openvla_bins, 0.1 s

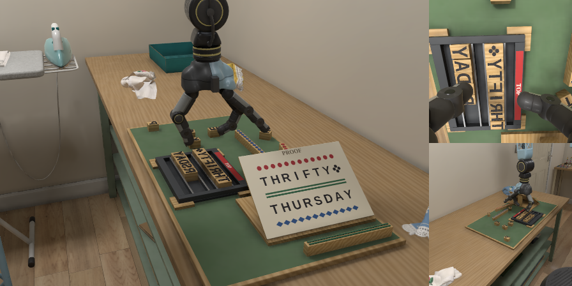R -13 -20 970, 2 91 42, 96 -14 25, 56, tips 0 -49 175, 30 125 157, 0 30 161, -30 125 157. Camera 484, 1 -91 -41

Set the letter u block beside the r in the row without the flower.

127 126 133 128 128 128 69 128 131 124 128 128 128 128 128 128 128 128 128
